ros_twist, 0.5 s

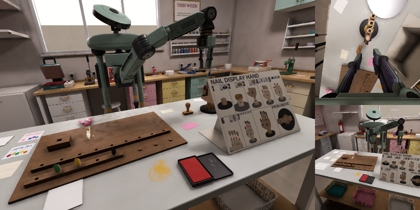R 571 414 294, 0 0 -100, 93 38 1, 30. Base. Camera 1282 -126 378, -89 31 -34, 34 94 -6

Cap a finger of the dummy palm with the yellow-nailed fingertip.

twist: {linear: {x: 0.076, y: -0.220, z: -0.049}, angular: {x: 0.00, y: 0.01, z: -0.02}}
gripper: {position: 0.030}
cmd_vel: {linear: {x: 0.000, y: 0.000}, angular: {z: 0.000}}
